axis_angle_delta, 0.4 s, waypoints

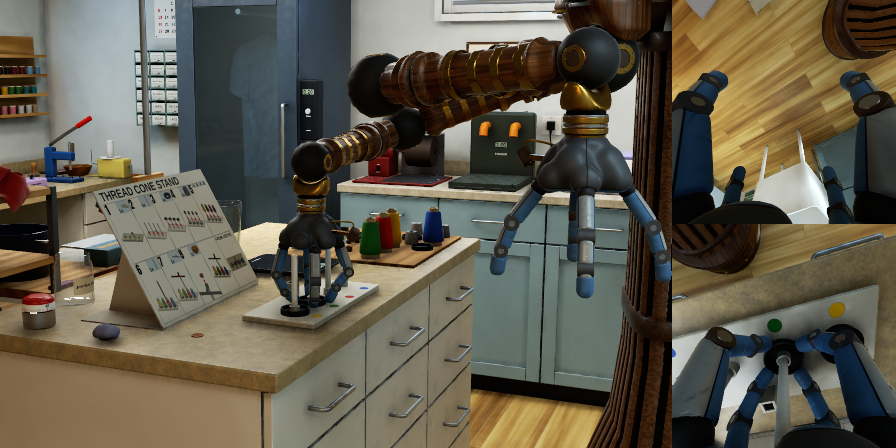R 646 182 892, 0 0 -100, 95 31 0, 52, tips 0 -37 176, 36 0 176, -1 35 176, -36 0 176. L 150 747 1098, 0 0 -100, 0 -100 0, 195, tips 0 110 179, 110 0 179, 0 -110 179, -110 0 179. Base. Camera 248 2052 1376, 18 -97 -17, -98 -18 0

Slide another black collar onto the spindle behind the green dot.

right position: -0.1 0.0 0.0; rotation: 0.81 -0.56 -0.18 0.1; gripper: 6.0; thumb: 0.0 -0.4 0.1; index: 0.4 0.0 0.1; middle: 0.0 0.4 0.1; ring: -0.4 0.0 0.1
left position: 0.0 0.0 0.0; rotation: 1.00 0.09 -0.02 0.1
base: 0.0 0.0 0.0
